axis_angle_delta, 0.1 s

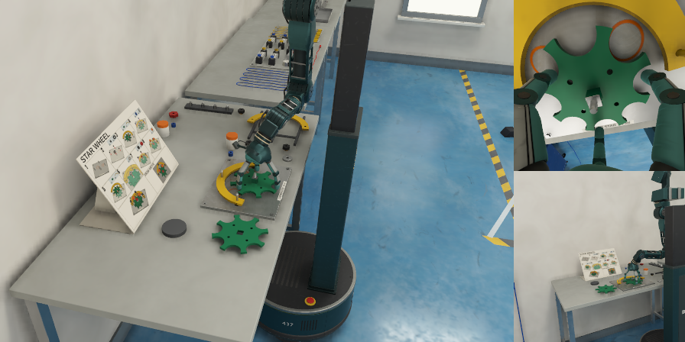R 157 249 40, 0 0 -100, -70 -72 0, 138, tips 0 -77 153, 67 38 153, -67 39 153. Base. Camera -169 1663 1053, 19 -81 -56, -97 -24 2

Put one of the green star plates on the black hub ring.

position: 0.5 0.1 3.7; rotation: 0.00 0.00 -1.00 1.0; gripper: 13.7; thumb: 0.0 0.1 0.0; index: 0.0 0.0 0.0; middle: 0.0 0.0 0.0
base: 0.0 0.0 0.0
